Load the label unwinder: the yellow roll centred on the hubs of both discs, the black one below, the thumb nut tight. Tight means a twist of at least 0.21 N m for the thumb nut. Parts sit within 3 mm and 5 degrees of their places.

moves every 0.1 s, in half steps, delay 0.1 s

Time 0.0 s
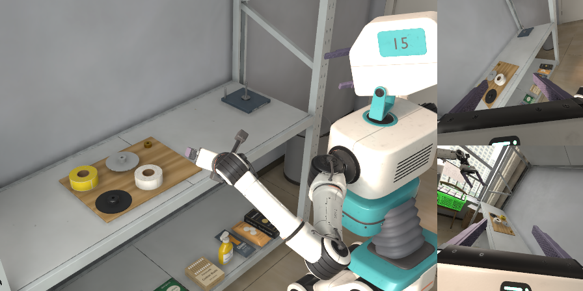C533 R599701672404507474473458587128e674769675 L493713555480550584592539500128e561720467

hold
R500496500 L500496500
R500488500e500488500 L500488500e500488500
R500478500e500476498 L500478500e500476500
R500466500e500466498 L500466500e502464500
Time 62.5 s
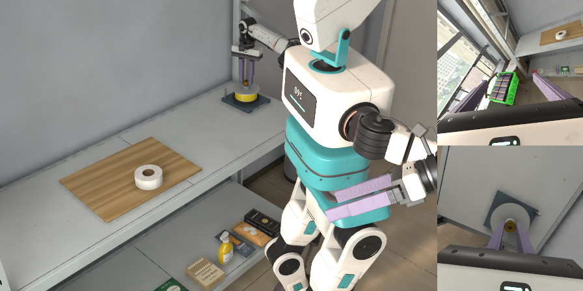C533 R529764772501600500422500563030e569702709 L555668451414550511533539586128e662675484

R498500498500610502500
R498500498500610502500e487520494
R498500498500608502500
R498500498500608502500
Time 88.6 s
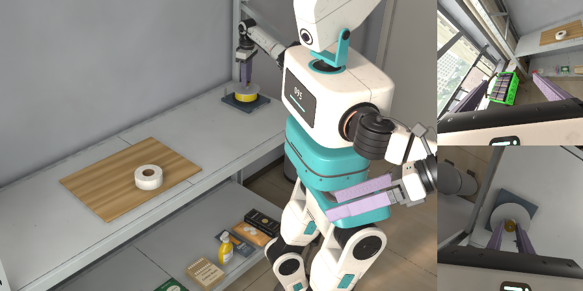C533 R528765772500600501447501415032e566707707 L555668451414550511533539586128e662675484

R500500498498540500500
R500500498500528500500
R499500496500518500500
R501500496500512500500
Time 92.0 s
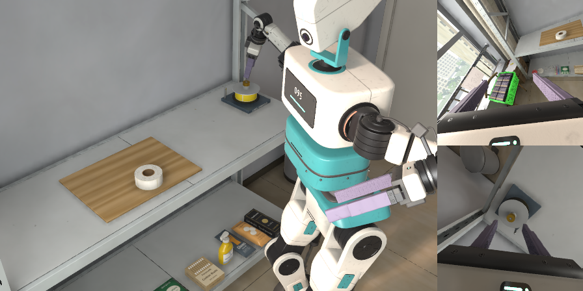C533 R531747768483594530470524408070e587716697 L555668451414550511533539586128e662675484

hold
hold
hold
hold
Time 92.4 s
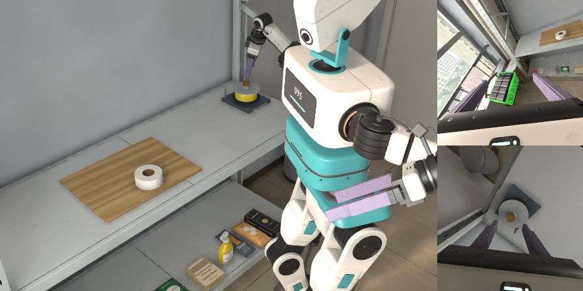C533 R531747768483594530470524408070e587716697 L555668451414550511533539586128e662675484

done
